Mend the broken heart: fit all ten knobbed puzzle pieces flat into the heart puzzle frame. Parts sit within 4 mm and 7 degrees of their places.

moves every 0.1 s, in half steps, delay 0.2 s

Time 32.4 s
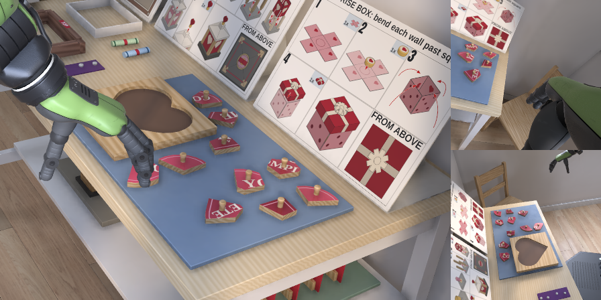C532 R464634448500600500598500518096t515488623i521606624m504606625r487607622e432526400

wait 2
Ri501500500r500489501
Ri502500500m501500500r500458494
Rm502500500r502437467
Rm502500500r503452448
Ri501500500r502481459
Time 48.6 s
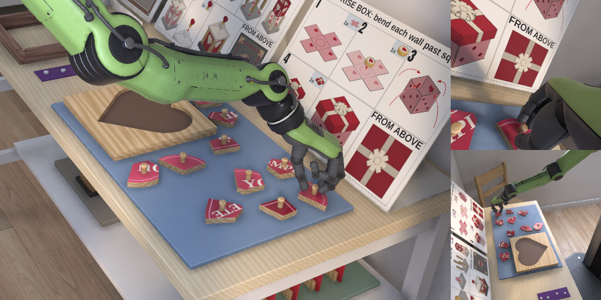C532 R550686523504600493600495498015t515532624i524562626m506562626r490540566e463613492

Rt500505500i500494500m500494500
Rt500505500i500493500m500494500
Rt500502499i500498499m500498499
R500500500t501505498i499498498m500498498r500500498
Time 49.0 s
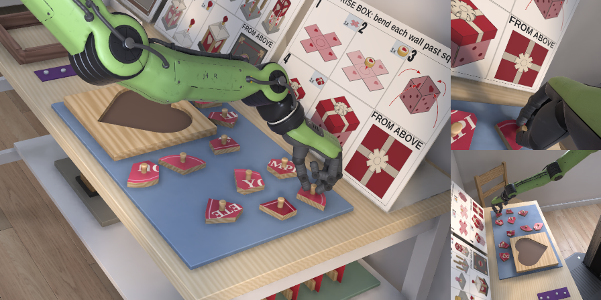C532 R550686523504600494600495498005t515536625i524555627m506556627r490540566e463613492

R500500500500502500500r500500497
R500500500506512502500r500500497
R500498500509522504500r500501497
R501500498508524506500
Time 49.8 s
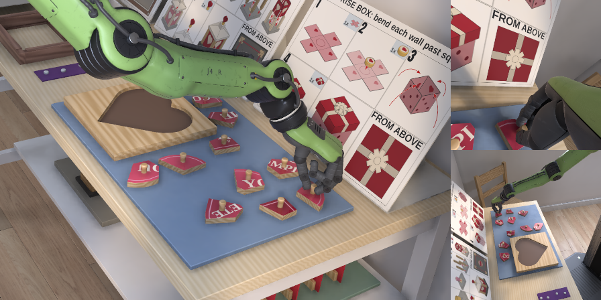C532 R550686523500600500598500480005t515536624i524556625m506556625r490541561e465612495

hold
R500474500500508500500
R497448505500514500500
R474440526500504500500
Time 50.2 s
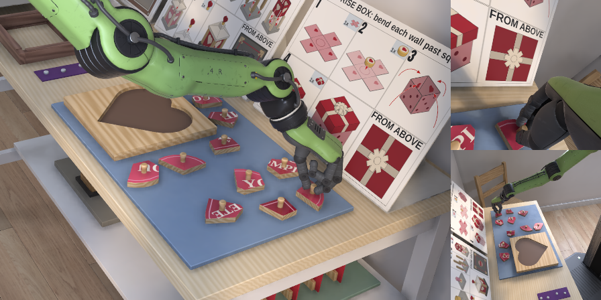C532 R550685523500600500597500478005t515536624i524556625m506556625r490541561e465612494

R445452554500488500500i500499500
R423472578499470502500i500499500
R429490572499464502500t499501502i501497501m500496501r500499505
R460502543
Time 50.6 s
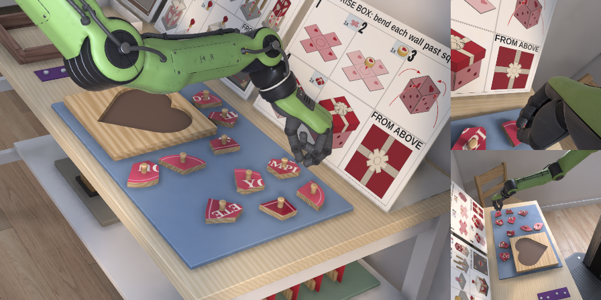C532 R541674533500600500599500484000t516540623i523554625m506554625r490541561e460615489

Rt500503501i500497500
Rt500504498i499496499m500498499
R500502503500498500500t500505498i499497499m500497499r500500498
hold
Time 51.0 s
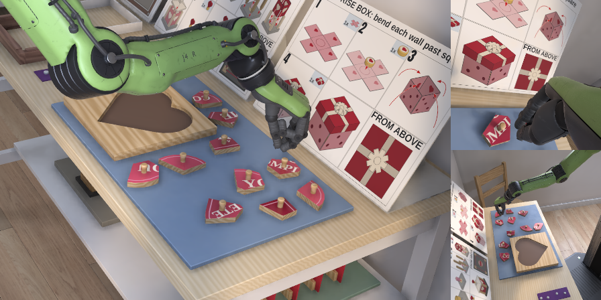C532 R536675538500600499600500493000t515541625i524551626m506551626r490540566e457617489

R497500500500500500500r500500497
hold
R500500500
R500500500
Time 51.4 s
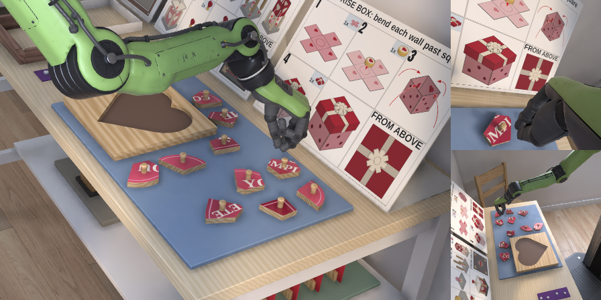C532 R536675538500600499600500494000t515541625i524550625m507550626r490540563e457617489

Rt500504499i500499500m499499499
Rt500498500i500505501m500504500r500500501
R500496500t500491500i501508500m500511500r500500503
Rt500488500i501511500m500513500r500500503
R500490500500502500500i500511500
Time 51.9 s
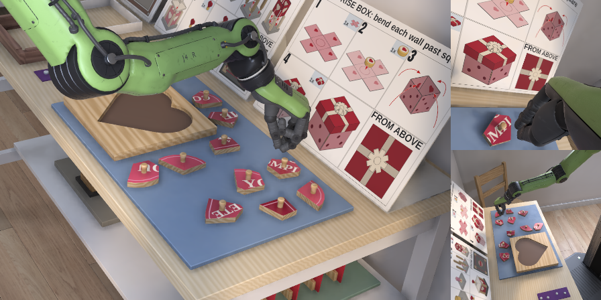C532 R536675538500600499600500494001t515539624i524553627m506555626r490540564e457617489

R500474500500506500500i499507500r500500501
R500450500500514500500i499503499
R500426500500520500500
R500414500500522500500
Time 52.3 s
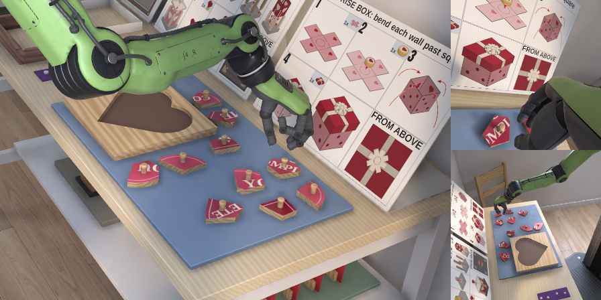C532 R536671538500600499600500491019t515530624i524564626m506564626r490540566e458617488

R499418502500520500500
R500432500499518502500
R500450500499512502500
R500468500499508502500
